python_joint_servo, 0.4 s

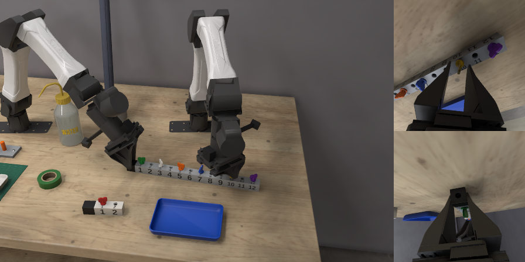R joints 58 21 109 13 80 -14, 278 94 20, 15 59 -79, -97 24 -1, 25. L joints -9 12 110 58 90 -64, 347 382 43, 1 -1 -100, 83 56 0, 29. Camera 1117 256 710, -82 3 -57, 3 100 1
right.servo_j([1.020, 0.361, 1.908, 0.234, 1.390, -0.247])
right.gripper.move(0.025)
left.servo_j([-0.149, 0.202, 1.915, 1.019, 1.564, -1.125])
left.gripper.move(0.029)

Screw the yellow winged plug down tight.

right.gripper.move(0.014)
left.servo_j([-0.229, 0.294, 1.794, 1.046, 1.564, -0.406])
left.gripper.move(0.032)
